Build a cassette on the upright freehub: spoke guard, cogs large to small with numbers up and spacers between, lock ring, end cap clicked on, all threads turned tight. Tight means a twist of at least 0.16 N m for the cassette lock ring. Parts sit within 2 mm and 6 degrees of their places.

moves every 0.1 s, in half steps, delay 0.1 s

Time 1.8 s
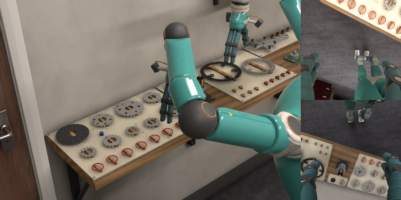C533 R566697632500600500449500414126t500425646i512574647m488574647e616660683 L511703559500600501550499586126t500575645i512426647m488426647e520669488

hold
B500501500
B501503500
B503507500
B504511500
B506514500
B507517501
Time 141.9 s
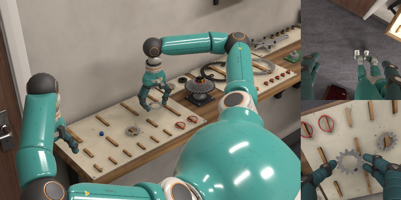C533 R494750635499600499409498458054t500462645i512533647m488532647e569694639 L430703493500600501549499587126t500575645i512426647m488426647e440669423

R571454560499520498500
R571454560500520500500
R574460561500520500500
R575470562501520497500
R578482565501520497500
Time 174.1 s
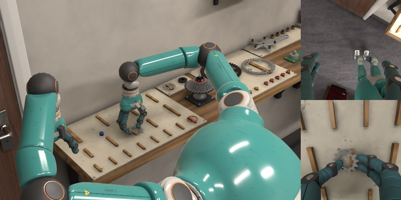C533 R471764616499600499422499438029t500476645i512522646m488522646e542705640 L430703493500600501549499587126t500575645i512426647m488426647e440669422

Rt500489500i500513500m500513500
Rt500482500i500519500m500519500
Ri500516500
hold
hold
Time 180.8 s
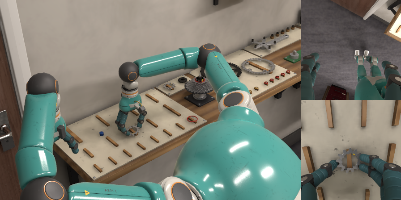C533 R470764615497600498423497436043t500465645i512525646m488524646e542706640 L430703493500600501549499587126t500575645i512426647m488426647e440669422

Rt500505500i500495500m500495500
Rt500504500i500496500
Rt500500501i500502501m500502501
Rt500494501i500512501m500512501
Rt500490501i500519501m500519501
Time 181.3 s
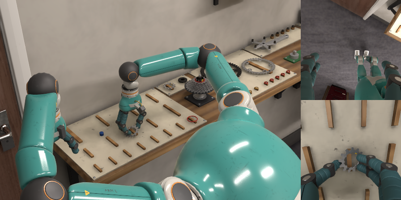C533 R470764615497600498423496436033t500470645i512520646m488520646e542706640 L430703493500600501549499587126t500575645i512426647m488426647e440669422

R500500500t500490501i500517501m500518501
Ri500511500m500511500
Rt500497500
hold
hold
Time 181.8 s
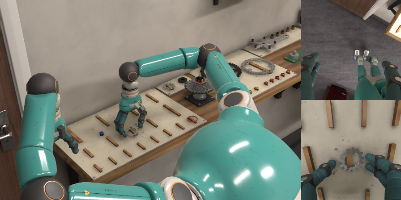C533 R470764615497600498423497436063t500459646i512539647m488539647e542706640 L430703493500600501549499587126t500575645i512426647m488426647e440669422

hold
R502500499501498497500t500502500i500498500m500498500
Rt500508499i500494499m500494499
R502502499502498499500t500503500i500498500m500498500
R502502499502496499500t500509498i500493499m500493499
R504500498501496497500t500498500i500501500m500501500
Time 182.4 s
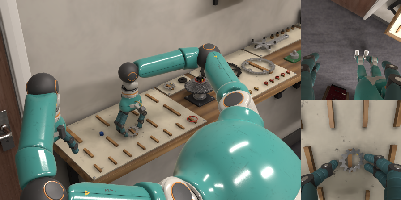C533 R470764615498600499424498435055t500464645i512536646m488536646e541706640 L430703493500600501549499587126t500575645i512426647m488426647e440669422

R504500498
R503504501502498499500i500503501
R503506503502498499500
R506504504
R508502507
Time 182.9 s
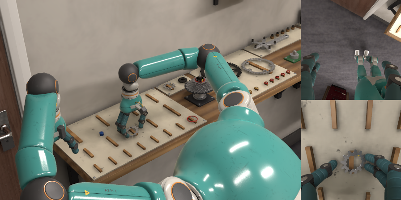C533 R471765615500600500425500433057t500463645i512537647m488536646e541706640 L430703493500600501549499587126t500575645i512426647m488426647e440669422

R509502509
R508502507
R506502504
hold
hold
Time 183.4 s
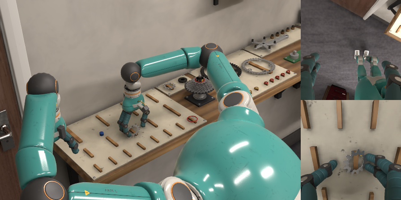C533 R473765616500600500425500433058t500462645i512538647m488537646e544706640 L430703493500600501549499587126t500575645i512426647m488426647e440669422

Ri500497499
hold
R497502499
R497500497500502500500i500498500
R497500497500504500500
R497500497498504501500m500500501
R496500495498504501500e497492499
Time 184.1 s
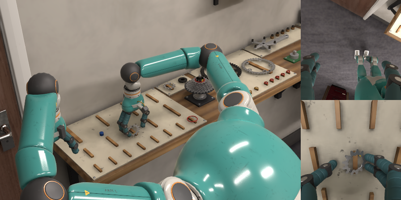C533 R473765616500600500424500435057t500462645i512536646m488537646e543706640 L430703493500600501549499587126t500575645i512426647m488426647e440669422

R496500495498504501500i500501500
R496500495501504502500
R497500497501504502500
R498500496498504501500
R498500496
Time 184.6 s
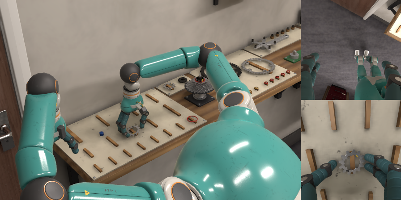C533 R471765615499600499422499437058t500462645i512536646m488537647e543705640 L430703493500600501549499587126t500575645i512426647m488426647e440669423

hold
hold
hold
R498502501500498500500
R498504501500496500500t500504500i500496500m500495499
Rt500505500
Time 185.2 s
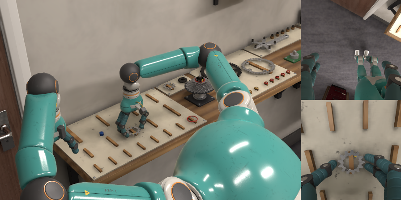C533 R471765615499600499422498438058t500462645i512536646m488537647e542705640 L430703493500600501549499587126t500575645i512426647m488426647e440669423

R500504500i500495500m500495499
Rt500505500i500496500m500495500
Rt500500501i500500501
Rt500502500i500499500m500500501
Rt500506499i500497500m500498500
Rt500510498i500494499m500496499
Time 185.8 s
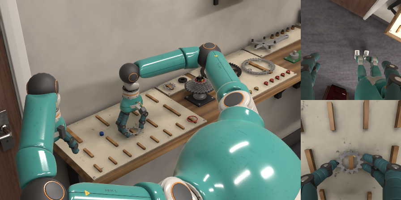C533 R471765615499600499422499437053t500463646i512533647m488532647e542705640 L430703493500600501549499587126t500575645i512426647m488426647e440669423

hold
R500502500i500494499m500494499
R500500500
R500498500i500493499
R500494500
hold
